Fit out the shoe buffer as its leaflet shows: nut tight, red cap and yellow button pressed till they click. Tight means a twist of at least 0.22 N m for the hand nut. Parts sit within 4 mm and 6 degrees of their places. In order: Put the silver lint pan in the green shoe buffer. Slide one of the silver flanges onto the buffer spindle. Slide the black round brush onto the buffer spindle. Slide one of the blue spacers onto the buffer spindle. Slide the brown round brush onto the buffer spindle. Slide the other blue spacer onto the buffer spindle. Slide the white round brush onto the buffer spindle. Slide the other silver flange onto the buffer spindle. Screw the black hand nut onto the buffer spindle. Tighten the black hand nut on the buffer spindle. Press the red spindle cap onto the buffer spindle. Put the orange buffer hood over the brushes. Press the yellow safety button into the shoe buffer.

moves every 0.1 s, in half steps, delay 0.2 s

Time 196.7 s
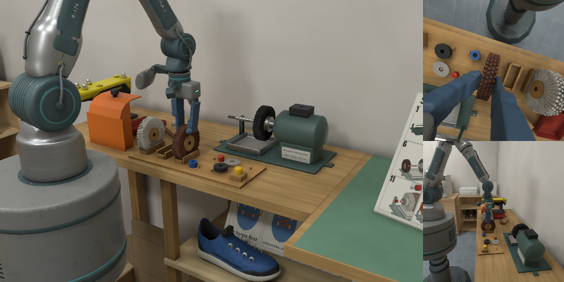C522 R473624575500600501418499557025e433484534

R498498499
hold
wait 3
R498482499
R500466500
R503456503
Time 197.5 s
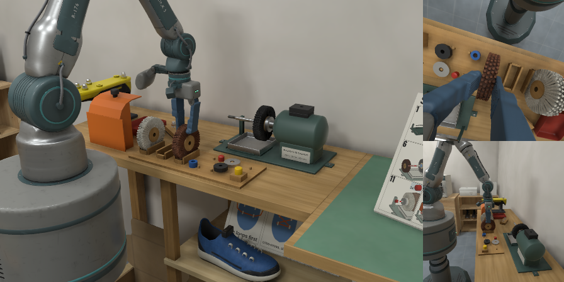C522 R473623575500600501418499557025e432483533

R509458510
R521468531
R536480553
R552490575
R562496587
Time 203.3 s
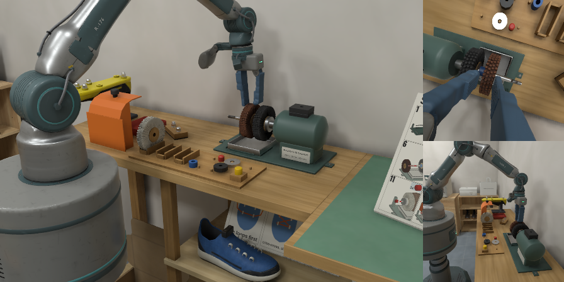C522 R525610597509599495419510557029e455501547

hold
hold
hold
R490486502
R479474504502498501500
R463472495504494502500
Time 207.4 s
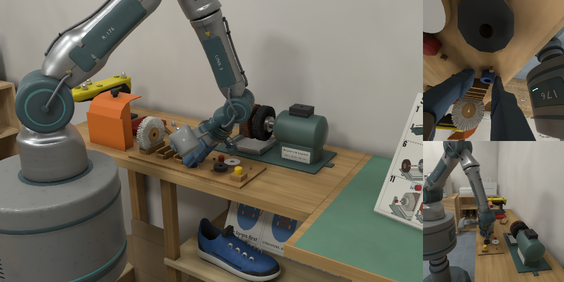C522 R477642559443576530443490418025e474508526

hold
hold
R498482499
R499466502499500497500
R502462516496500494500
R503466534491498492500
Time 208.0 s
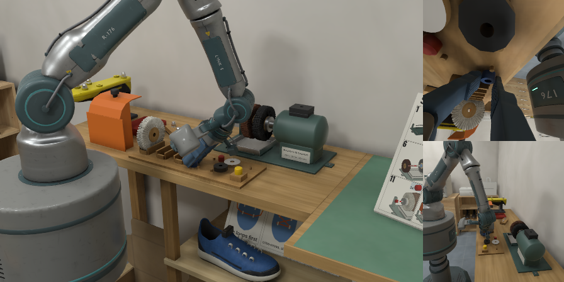C522 R477640559443576530443490418025e472506526

R509474548482496481500
R514482552474494471500
R515486555467494461500
R517488556462492457500
R519488556459492454500
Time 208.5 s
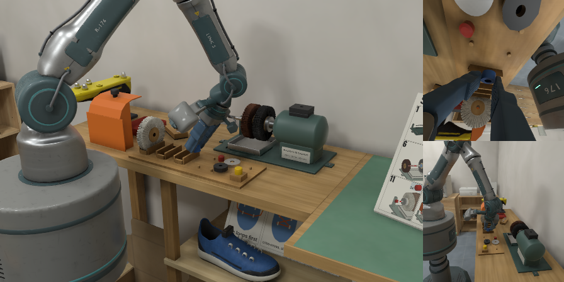C522 R480633570456589515444486419025e458498536

R523490558460492452500
R523490558460492452500
R521490557459492454500
R523488558459492454500
R524488559458492451500
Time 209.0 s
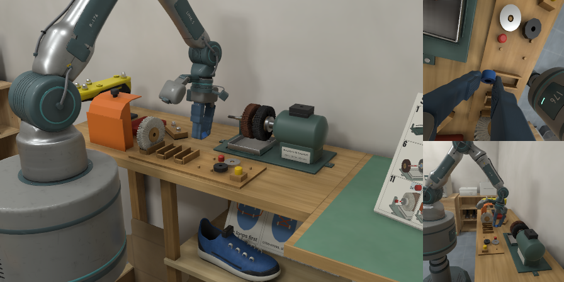C522 R485631586496597477442480421025e444499554

R525486557458492451500
R526486555459490454500
R525486553464492458500
R526488551470494465500
R529490543478496475500
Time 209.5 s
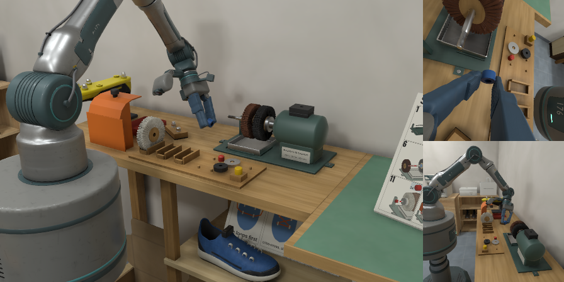C522 R492627602537576446438476425025e437516577

R532494532487498485500
R533496510493498495500
R527498492
R516498488
hold
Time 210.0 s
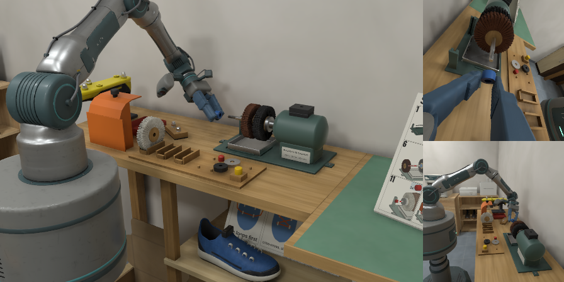C522 R500626611549560437436475427025e438527584

hold
hold
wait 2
R502498495
hold
hold
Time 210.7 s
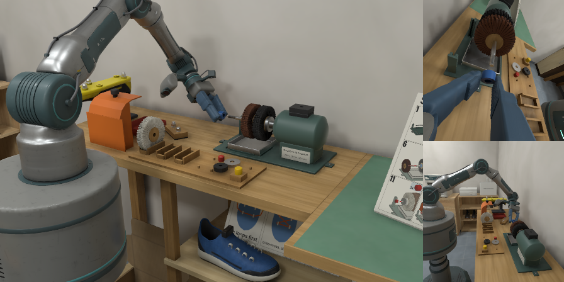C522 R501626610549560437436475427025e438527584

hold
R507496490
R514494484504500502500
R514494482503500503500
R513494486
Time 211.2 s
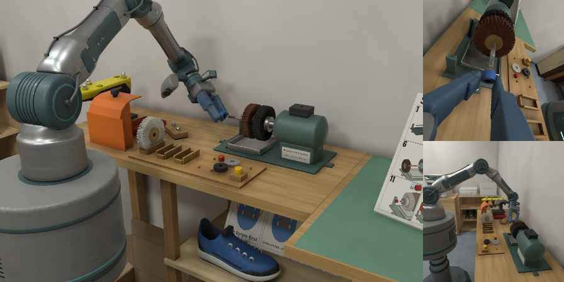C522 R503625608548561438437476427025e439526583

R511498490
R510498491
R506498492
hold
hold
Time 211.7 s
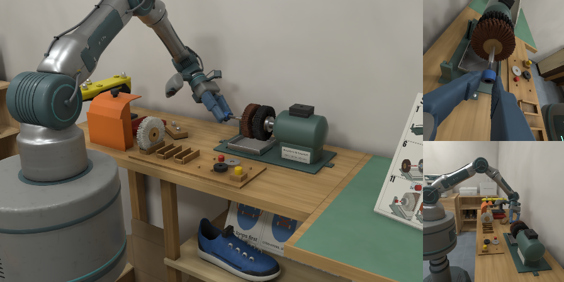C522 R506625606548562438437475427025e441525581

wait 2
R515498487
R532498477
R546496466
R549496463
R547496464
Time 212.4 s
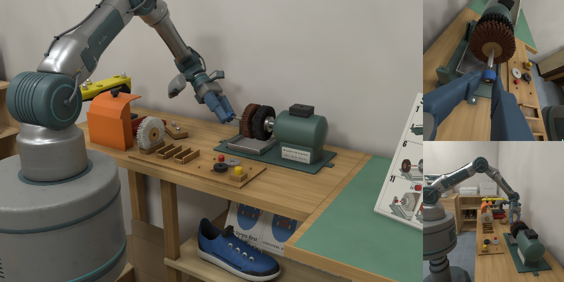C522 R511625602548562437437475427025e444525579

R540496469
R528496477
R515496485501500498510
R508496492
R502496496500500500500
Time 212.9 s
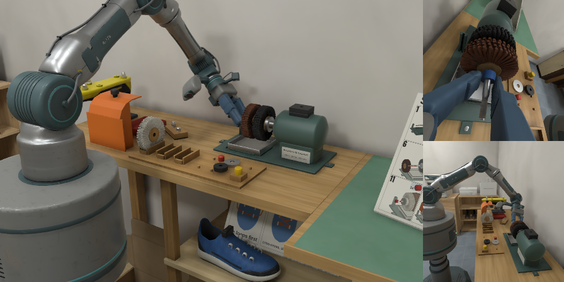C522 R520625596548562438437475427025e449524575

hold
hold
hold
hold
R489486504
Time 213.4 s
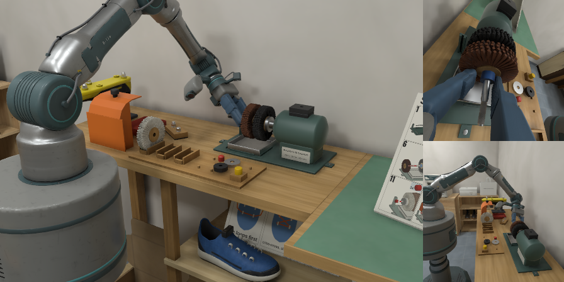C522 R521625595548562438437475427035e450524575

R475474513
R451458522
R434450526500500500506
R433450523
R439462515500504500500
R443472505501512498500
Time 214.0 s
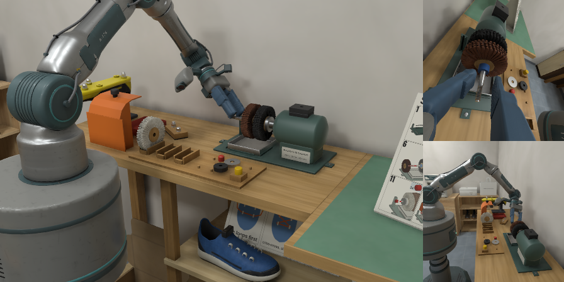C522 R510616600548562438437475426035e441517575

R445478502502524496500
R443480501503538493500
R440484498504550491500
R436488496506558492500
R436492496507562490500
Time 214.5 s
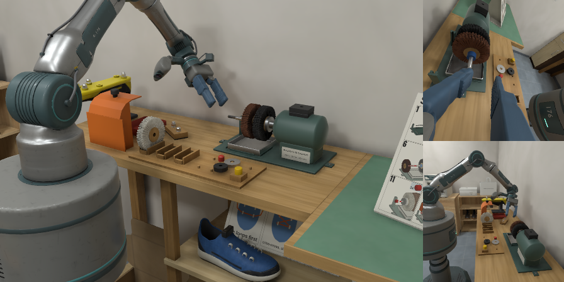C522 R492610602534561429419481445041e437517577

R435496498507562490500
R435498500507562490500
R435502500506562492500
R436506502506562492500
R436508507507562490500
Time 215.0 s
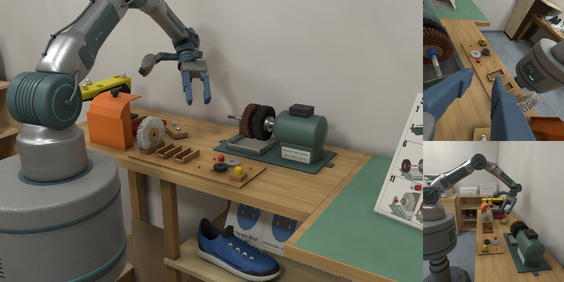C522 R475609603498564423400492496041e439520579

R438510512507562490500
R439514515506558492500
R443518516506552492500
R449522512505540493500
R456524507504528495500
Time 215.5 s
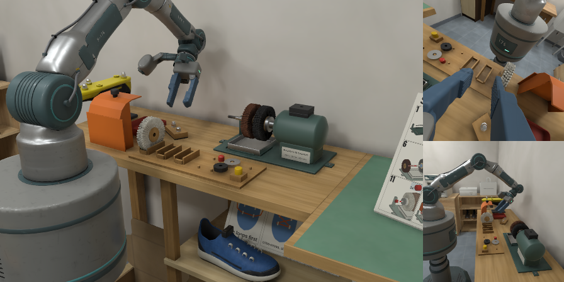C522 R460612606468569435410499543041e442519576

R466524498
R479520488502506501500
R490512489
hold
hold
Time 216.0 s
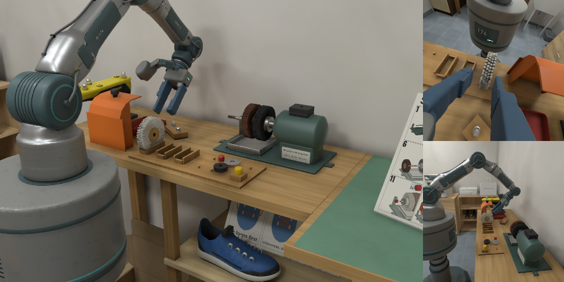C522 R451618607459571442419500558041e441518576

hold
R495510487
R488522477501498498500
R483528473
R485524474
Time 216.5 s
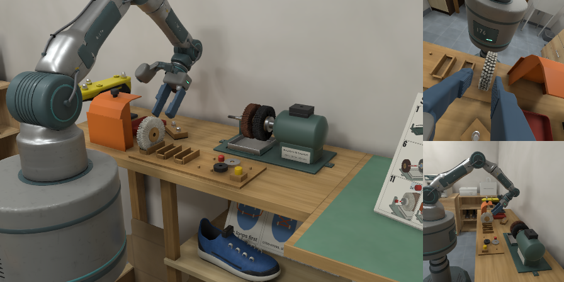C522 R450621604459571442418500558041e440517576

R492518479
R498510484
R500504491
hold
hold
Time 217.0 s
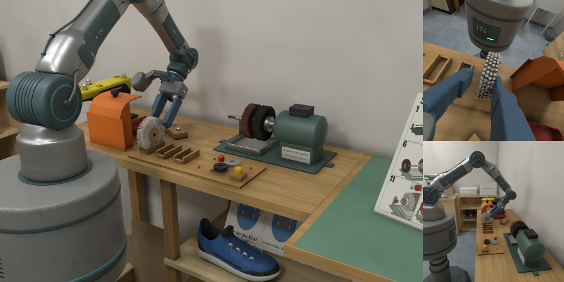C522 R447626600460571442418500557041e440517575

R499496497500500500460
hold
hold
R501498498
hold
hold
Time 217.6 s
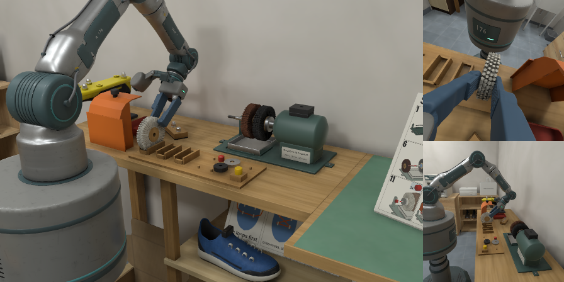C522 R447626600460571442418500557025e440516575

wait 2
R499482497
R501464498
R505456498
R515458500503500499500
R539466506509500495500
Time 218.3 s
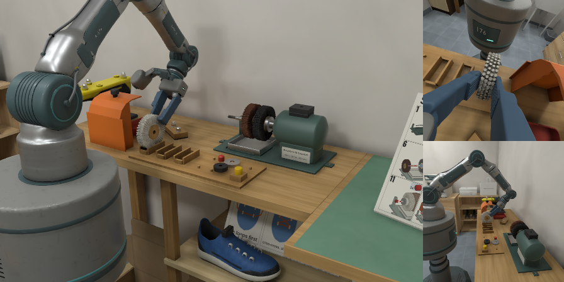C522 R448621600460571442418500557025e439513573

R560476513516500489500
R577486519526500481500
R588492523535498474500
R598494526544498469500
R607498530548500466500
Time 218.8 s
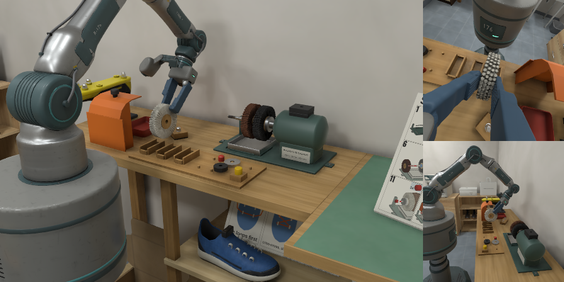C522 R464615605470585457418500557025e442507566

R608498528548500466500
R600498526544500469500
R588498523535500476500
R574498520523500482500
R558498517514500489500
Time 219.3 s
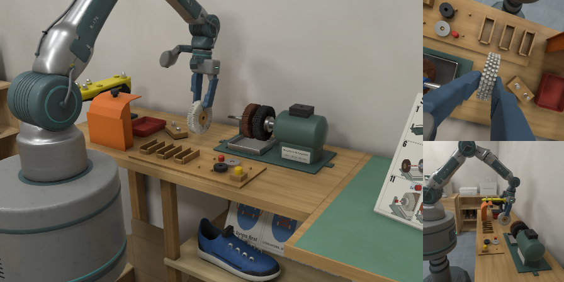C522 R491615612495600494418499557025e444499555

R539498511507500494500
R518498504503500497500
R504498500
hold
hold
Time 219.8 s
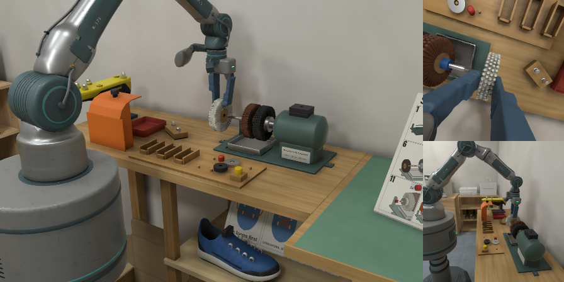C522 R501615615500600500418500557025e447501554

hold
hold
hold
R496498500
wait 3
R507496494
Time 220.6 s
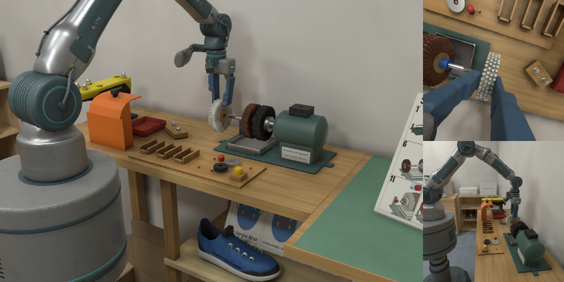C522 R500616615500600500418500557025e447501554

R514496489
R515496487
R512498488
R508498491
R508496492
